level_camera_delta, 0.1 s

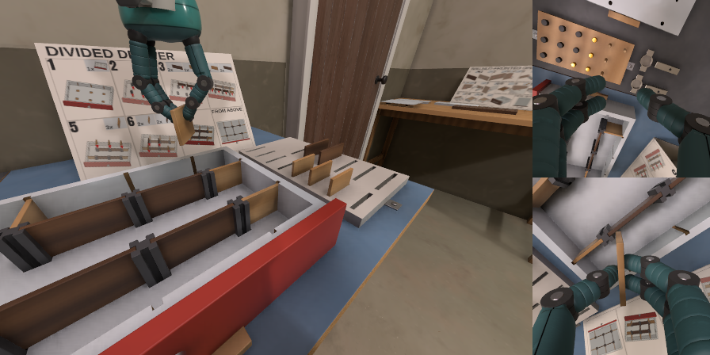R -130 47 287, -2 100 0, -100 -2 -9, 0, tips 0 -9 145, 12 8 146, -12 8 146. L -460 -45 -29, 1 100 0, -81 0 58, 31, tips 0 25 145, 12 -23 147, -12 -23 147. Base. Head -30 30. Camera 189, 0 50 87, 100 0 0

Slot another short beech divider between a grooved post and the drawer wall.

R464501480500482501500t500521488i500482491m500483492 L500499500500500500501t500501500i500499500m500499500 B500500500 E500500
